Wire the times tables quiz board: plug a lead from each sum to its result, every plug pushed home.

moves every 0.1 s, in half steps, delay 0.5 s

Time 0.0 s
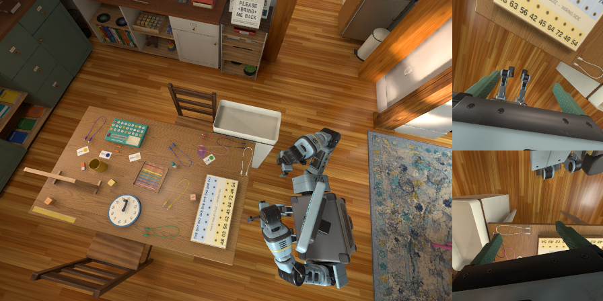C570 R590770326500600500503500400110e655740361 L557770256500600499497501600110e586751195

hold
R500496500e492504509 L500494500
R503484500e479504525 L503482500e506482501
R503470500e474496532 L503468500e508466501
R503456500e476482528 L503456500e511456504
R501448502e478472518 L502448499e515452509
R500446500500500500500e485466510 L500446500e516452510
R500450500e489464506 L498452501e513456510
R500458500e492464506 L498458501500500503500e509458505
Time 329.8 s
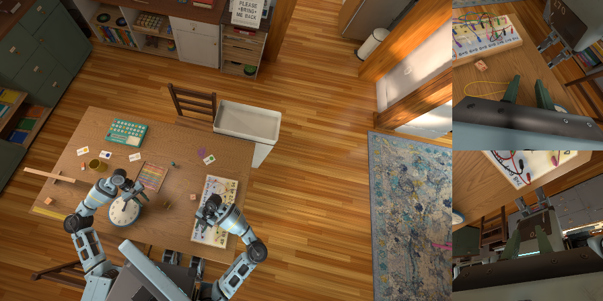C570 R474786238463571439585500448031e547758216 L396787275544570444422500438032e319767246

R500502503
hold
hold
R476508512 L501502494
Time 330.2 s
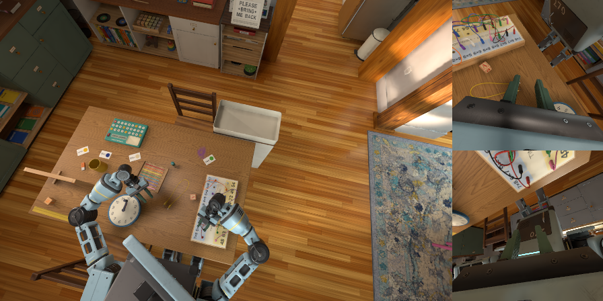C570 R476786239462571441584500446031e550758216 L399786277543571444420500440032e323767255

R449518529500502500500 L503510487500502500500
R419528546500504500500 L507524468500508500500
R404534556500506500500 L509538448501516502500
R395542558500508500500 L511546431503532500500
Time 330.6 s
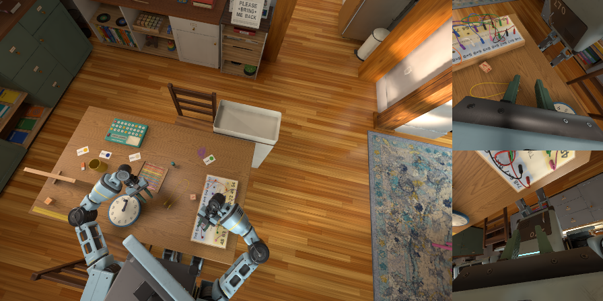C570 R476786239462571440584500446031e549758216 L398786277543571444420500439032e323767255

R394548560500510500500 L512550423503548500500e516516510
R395556561500510500500 L512558415504562502500e531516519
R398562561503510500500 L512564407505568503500e543522524
R402570558503510500500 L513568403504570502500e546530524
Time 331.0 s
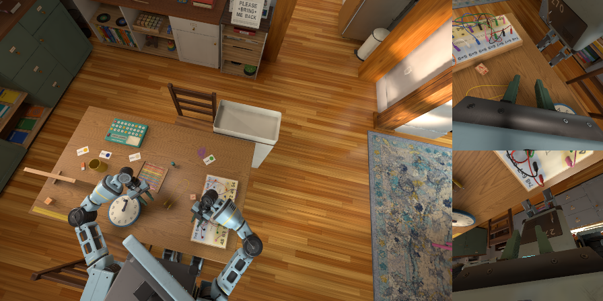C570 R464791246461571441583500445031e542759223 L400790272540571442418500443032e322768254

R407574554500510500500 L513566406506568501500e557530525
R416588549500510500500 L513564409504568499500e564534525
R426598543503510500500 L512562415504564499500e572530524
R444604533503508500500 L513556425504556499500e568508522
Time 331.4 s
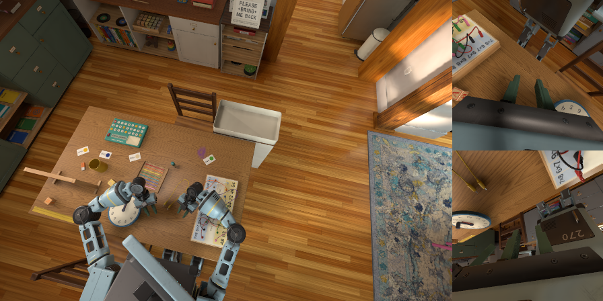C570 R441801259457570443580499440031e523764235 L402802255516573433403500477032e324772256

R462602523502506499500 L513548434503544497500e565504516
R480582514 L513540443502524499500e549510509
R492558506 L512536451500508500500
R498530504501502502500 L507520471
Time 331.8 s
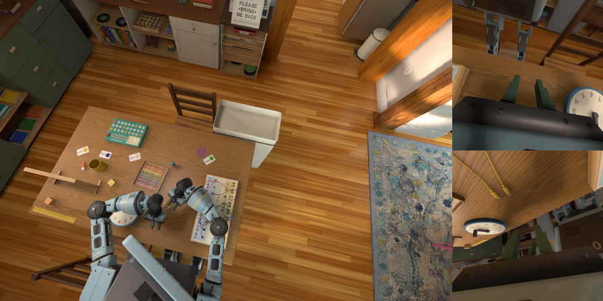C570 R422818269454570446576500435031e501772241 L405816235481575437404500528032e337779262

hold
L502500499
hold
R499500498
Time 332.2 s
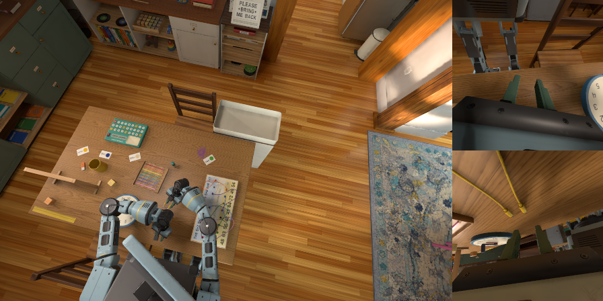C570 R415838273452571448573500432031e487784241 L408826221466576445415500553032e350782266

R496510498503506495500
R492520496508510491500
R492526496508510491500
R493530495506510492500
R496536498
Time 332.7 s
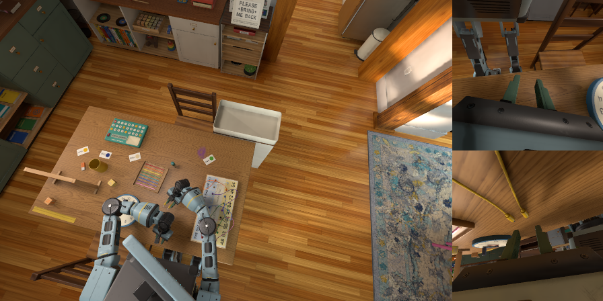C570 R414840273451571449573500432031e486786241 L409827219466576445415500553032e352784266

R499534498
R500528500
R500522500
R500514500
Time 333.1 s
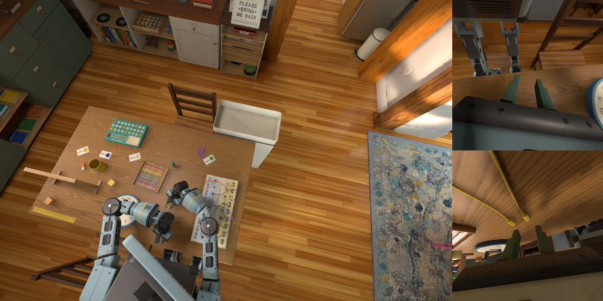C570 R413843273452575454569500428031e489786241 L409827219466576445415500553032e352784266

hold
hold
hold
R500502500
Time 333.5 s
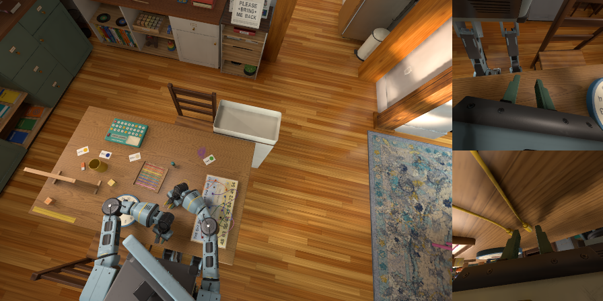C570 R413850272453576456567500426031e489789240 L409827219466576445415500553032e352784266

R500506500
hold
R500506500
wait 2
R497504497
R493502495502500499468
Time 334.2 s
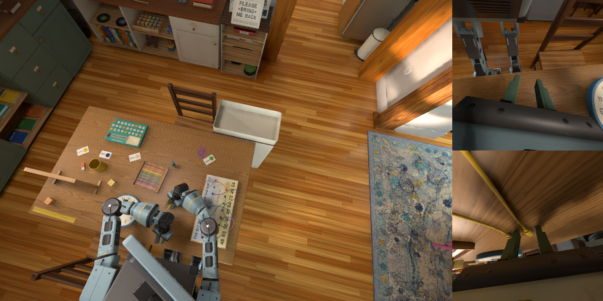C570 R412852272452576457567500426031e488790240 L409827219466577445415500553032e352784266

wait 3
R499502498
hold
R499496498
R500472500500502500500
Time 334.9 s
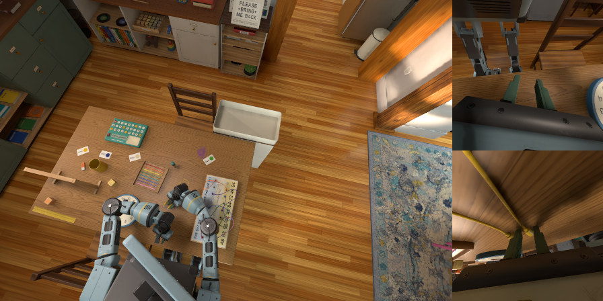C570 R412852272453577457567500426016e488789240 L409827219466576445415500553032e352784266

R505442503500508500500
R512416508500522500500
R520402515498538501500
R546404527498548501500e597430492
R574418540498552501500 L500500503
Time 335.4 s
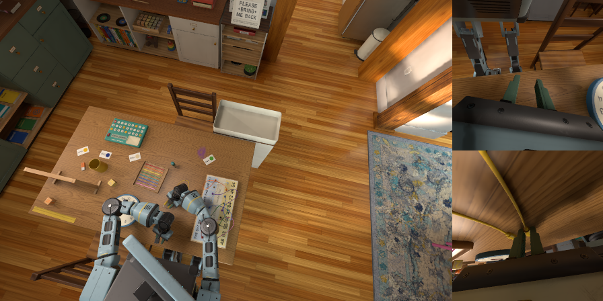C570 R412852271453577457567500426011e488789240 L409827219466576445415500553032e352784266

R599444551500554500500 L500500513
R611466556500554500500 L499500527500502500500
R615482558498552501500 L499502558500506500500e497488500
R611490556500550500500 L497504591500512500500e501456504
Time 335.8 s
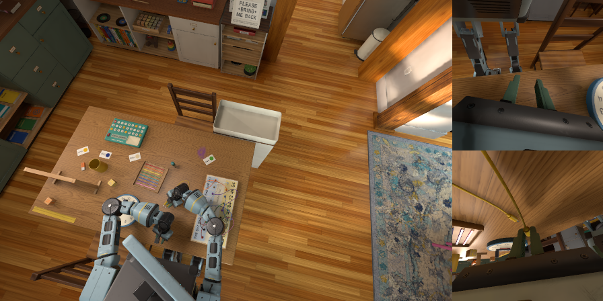C570 R413839273448577463558500419011e500779241 L408827219466576445415500553032e352784266

R600496549500538500500 L496506615500520500500e512428508
R587498540500526500500 L495506626500526500500e532418507
R563498529500514500500 L495510632500528500500e544432506
R538500518 L495516632503526500500e549450503
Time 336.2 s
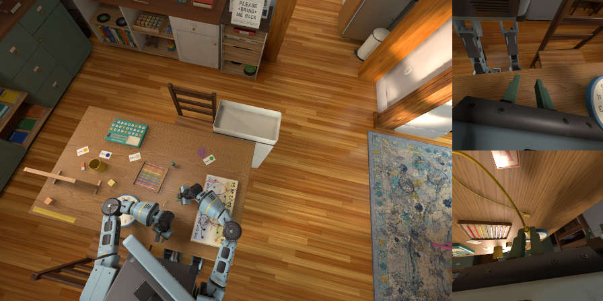C570 R433823284437577489518500402011e522768236 L408827221466576445415500553032e351784266

R516504507 L495526626503524500500e547490503
L495530616502522499500e547510503
L495542582500516500500
L500544550
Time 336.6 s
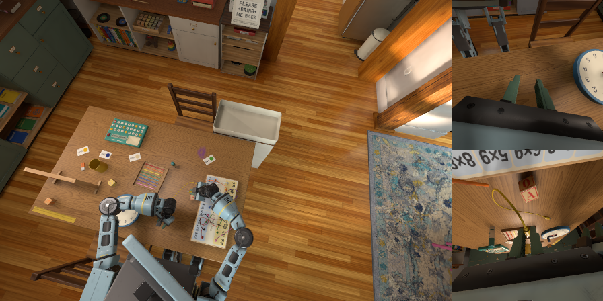C570 R455821294436577507489499401011e535766229 L407829244459576450423501564032e354771267

L501532520
L501512507
hold
hold
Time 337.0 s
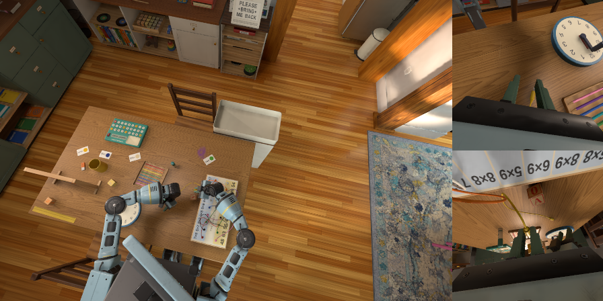C570 R460821297436577508486500401011e536767228 L406833271451576458435501576032e364767268

hold
hold
L499524498495502507500
L496548498492506512500
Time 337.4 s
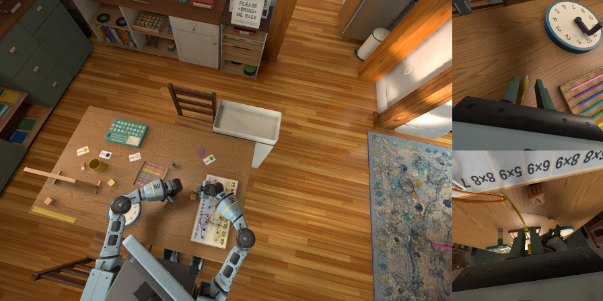C570 R460822297436577508487500401011e536766228 L406839278450576460438500578032e368771268

L497554497493506511500
L500542500497502505500
R500498500 L500532500
L498524501
L498512501
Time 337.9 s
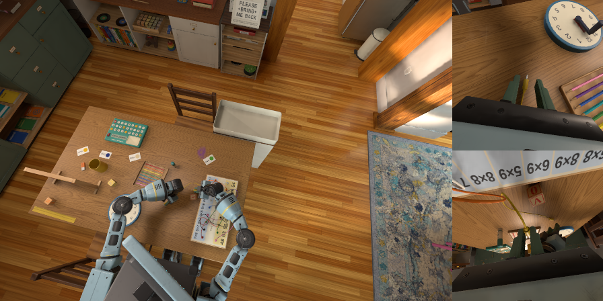C570 R460821297436577508487500401011e536766228 L405843277447574459439500579032e369772268

hold
hold
L500504500501500502468
hold
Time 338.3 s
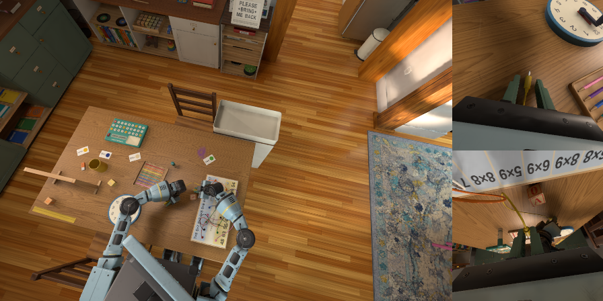C570 R460821297436577508487500401011e536766228 L405851277444571458440500580032e374780267

hold
hold
hold
hold
R500496500 L498500501
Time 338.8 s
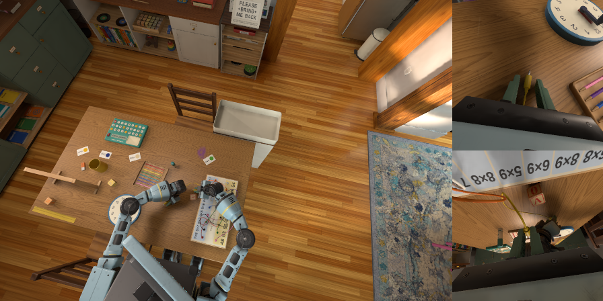C570 R460821297436577508487500401011e536766228 L405852277443571457440500580031e375781267

R503474497 L498476501502500499500e493476504
R509448495500496497500 L501444502502502496500e487454506
R514428489498484488500 L509410505507502489500e470436504
R518422485499474480500 L515390506513504481500e457424502
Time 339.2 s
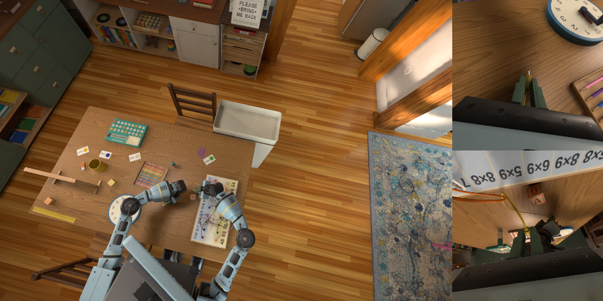C570 R460821297436577508487500401011e536766228 L406852277443571457440500580012e375781267

R522424482500462472500 L520380509518504475500e451418497
R527426483502454465500 L523378509520506471500
R533424480505448462500 L526378510520506468500e452422485
R540422480509446461500 L530378511520506468500e462426482
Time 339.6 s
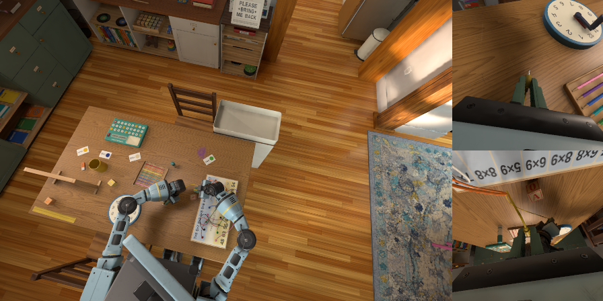C570 R461814296438578507489500401011e537764227 L406844278444572459441500580012e373776268

R546424477514446460500 L539378512520506468500e476432481
R553428477518446462500 L548382515520506468500e488444482
R562436475520446465500 L563390520520506468500e507450484
R570448471524446467500 L579402526519506466500e527460488
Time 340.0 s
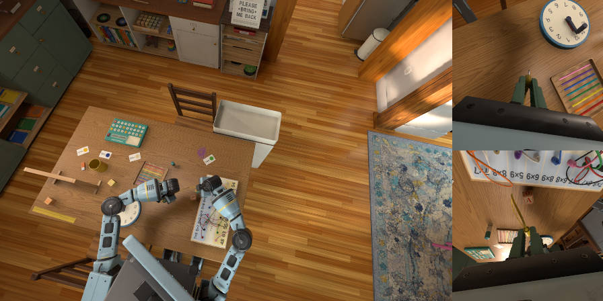C570 R467798293456590492518500402011e530752229 L410818280459587472444500583012e364760267

R575466469527448470500 L600420529519506466500e545472491
R580484468530448473500 L613438533519506466500e557482494
R578510469532446476500 L624460537519506466500e570492497
R574532473535446479500e596536434 L631480539519506466500e570504497
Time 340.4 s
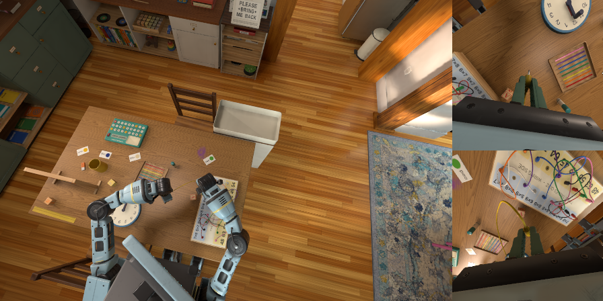C570 R475783289483598491552501414011e524739228 L418796282478596486447500585012e358745263

R562554480536448483500e596560437 L631502539518506465500e568518501
R547568487537448488500 L628522539518506465500e559530503
R530576493539446491500 L619550537518504465500e543548508
R519580495540446495500 L606574531519504463500e528560515
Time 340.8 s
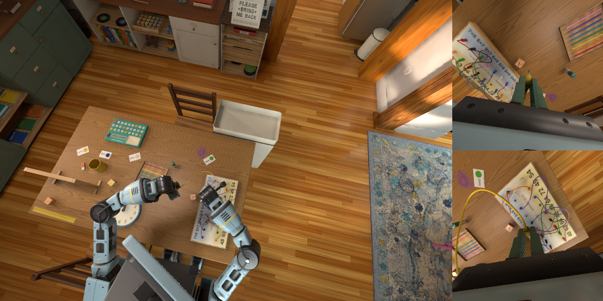C570 R494775282508599513584500446011e535731217 L441776290505600502451500587012e367738261

R512580498540448501500 L587596527518506462500e505570522
R507578499539448504500 L566610520516506463500e489580525
R503576500535454505500 L547620516515506464500
R500576500529462507500 L536624512514506467500
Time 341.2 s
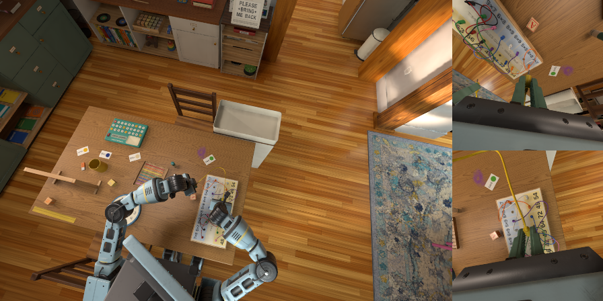C570 R506787278507590543599500483011e555741202 L469778298529595514455500590012e381741261

R500584500519474507500 L524624506509504477500e484580508
R502594499511484504500 L513620503505502488500e497566503
R503586500 L506598501
R503566500 L502574499
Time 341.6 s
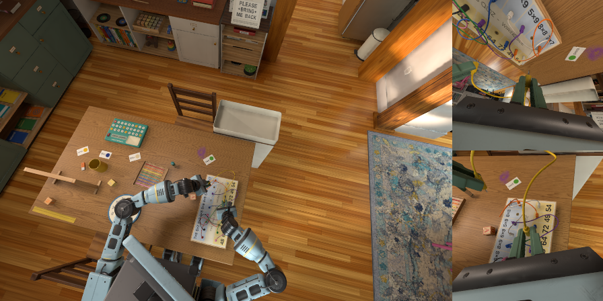C570 R508802277488576564598500518011e568758187 L485794303551583523458500591012e384755264

R500534500 L500538500500500500500
R500512500
hold
R500500500500500500500
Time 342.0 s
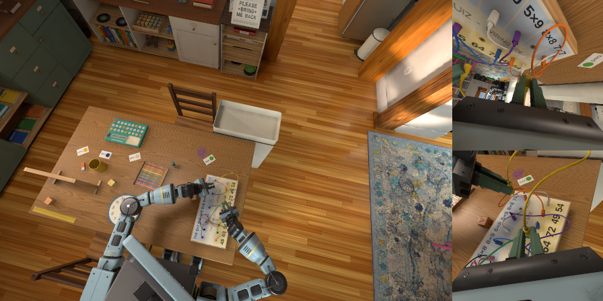C570 R508823277470565570592500539011e571769179 L490823305565571527461500592012e381772267

hold
hold
hold
hold
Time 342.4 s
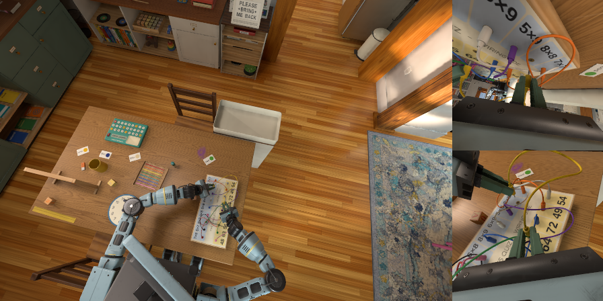C570 R508829277470564571592500539011e571773180 L491829305565571527461500592012e382778266

R498508504515500506500 L501510502
R497518505527500511500 L504520502
R496524501520500509500 L503524500
R499522498 L503520500502500499500
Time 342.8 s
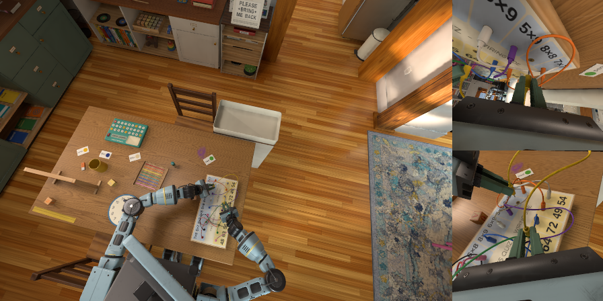C570 R508829277470564571592500539011e571773180 L491829305565571527461500592012e382778266

R499518498 L500518500
R499514498 L500514500
R502512499 L500512500
R502512499e499516496 L500512500
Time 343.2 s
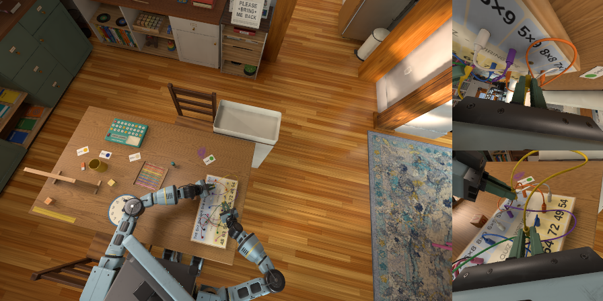C570 R507832277467554577592500539011e571778178 L491832305565571527461500592012e383779266

R500512500 L500512500
R502514499 L500512500
hold
hold
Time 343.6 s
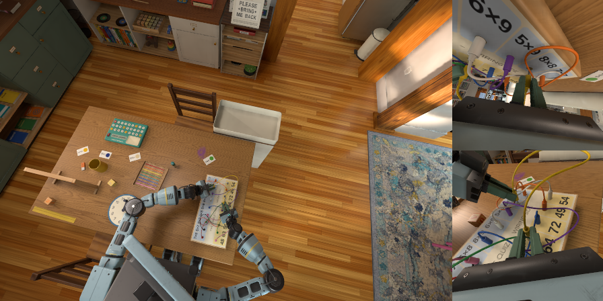C570 R507835277467553578592500539011e571781177 L491835305566570528461500592012e383782266

hold
hold
hold
hold
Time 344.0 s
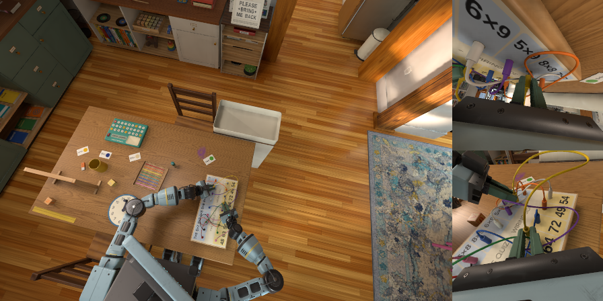C570 R507836277467552579592500539011e571784177 L491837305566570528461499592012e383783266

R500516500 L500514500
R500518500e497516500 L500520500
R500520500 L500524500
R502522499 L500526500
R500524500 L500532500497500503500
R500526500e498512501 L497532500
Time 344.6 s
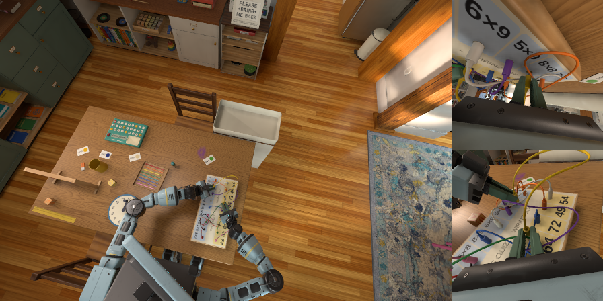C570 R507836277467552579592500539011e571784176 L491837305566570528461499592012e383783266

L497530500
hold
hold
R500518500
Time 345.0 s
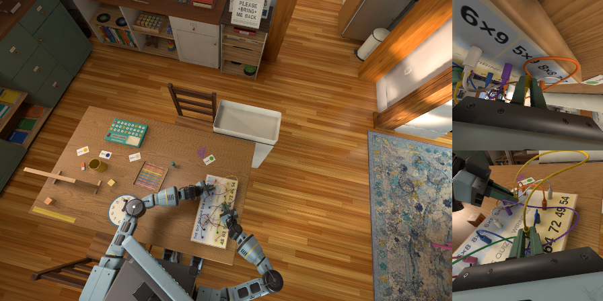C570 R507836277467551579592500539011e571786176 L491839305567569528461499592012e383784265

R500508500
R500500500
R500494500
R501492502
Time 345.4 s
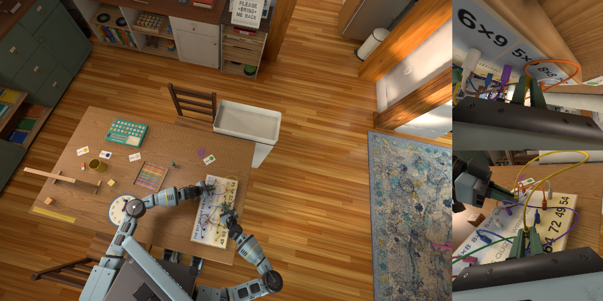C570 R507836277467550580592500539011e571787175 L491839305567568528461500592012e383785265

hold
hold
hold
hold
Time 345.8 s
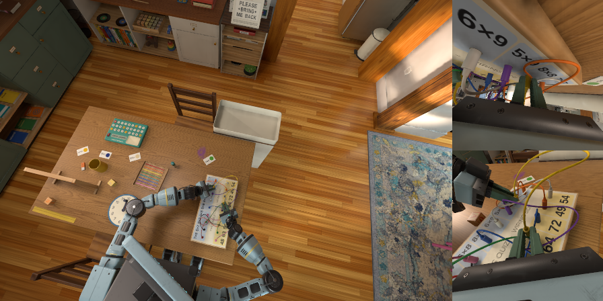C570 R507835277467553578592500539011e571786176 L491839305568568528462500592012e383785265

hold
R501502504
hold
hold
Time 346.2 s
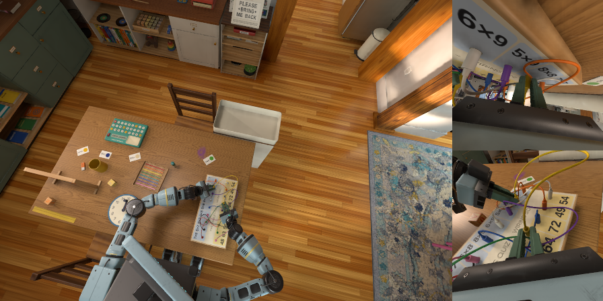C570 R507834277467553578592500539011e571785175 L491839305568568528462500592012e383785265

R503502503
hold
L497528500
L497514500
L497500500
L497496500
hold
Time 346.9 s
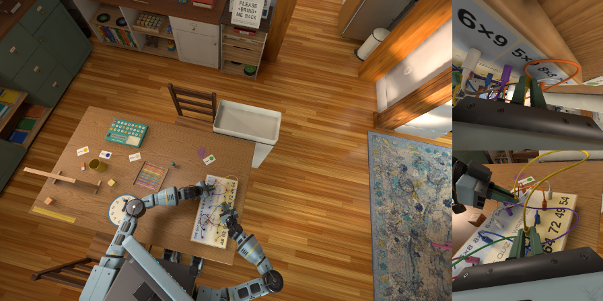C570 R507834277467553578592500539011e571785176 L491839305567568528462500592012e383785265

hold
R499500498497500497500
R499500498492500496500
R496500498488500495500
R497498497485500494500
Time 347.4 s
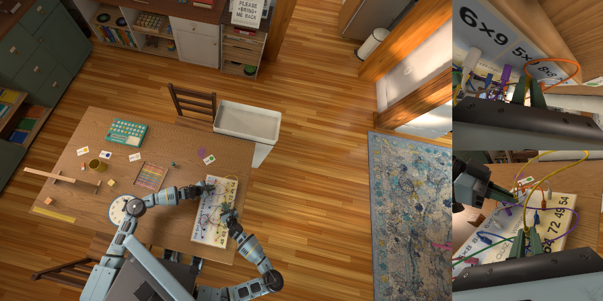C570 R507835278467553578592500539011e571785176 L491839305566570527462500592012e383784265

R497498497486498493500
R497500497491498495500
hold
R499500498497500500500
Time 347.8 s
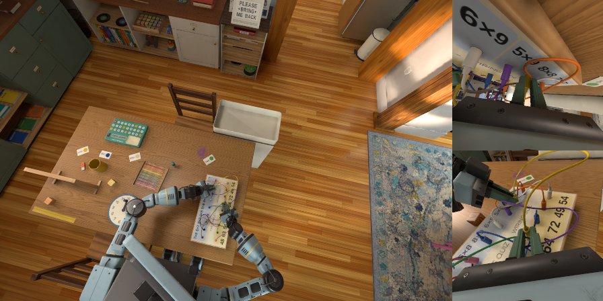C570 R507835277468556577592500539011e571784176 L491839305566570527461500592012e383784265

hold
hold
hold
hold
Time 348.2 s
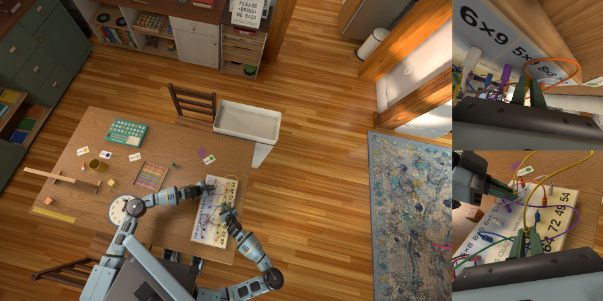C570 R507834277470564571592499539011e571782179 L491839305566570527461500592012e383784265

hold
R497498497
hold
hold
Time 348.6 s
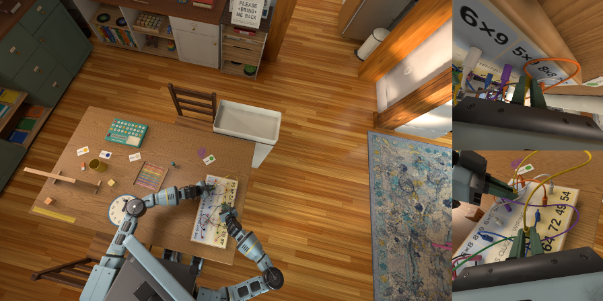C570 R507834277470565570592500539011e571782180 L491839305566570527461500592012e383784265

hold
hold
R503500500
R504500502501500502500
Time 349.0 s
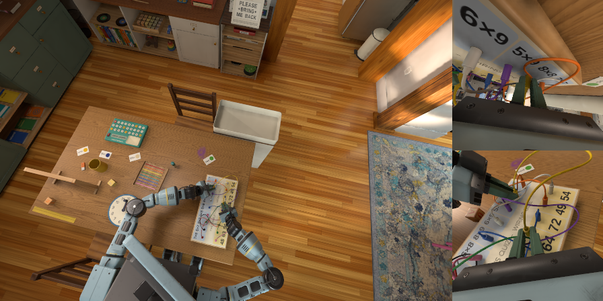C570 R507834277470564570592500539011e571782180 L491839305566570527461500592012e383784265

R503504500
R500506500
R500508500
R500510500
R500512500
R500512500
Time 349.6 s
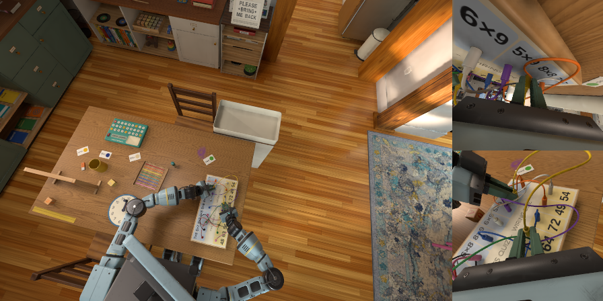C570 R507834277470564571592500539011e571782179 L491839305566570527461500592012e383784265

hold
hold
hold
hold
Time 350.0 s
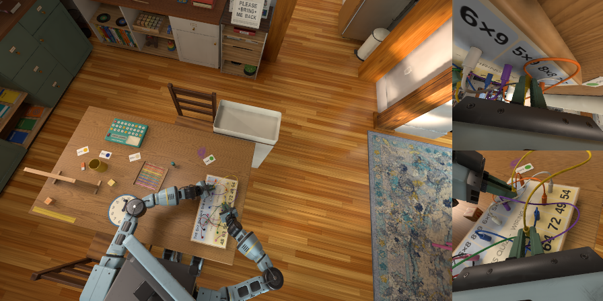C570 R507836277470564571592500539011e571782179 L491839305566570527461500592012e383784265

R500510500
R500514500
R500516497
R500518497e498502504
R500522497e498500507
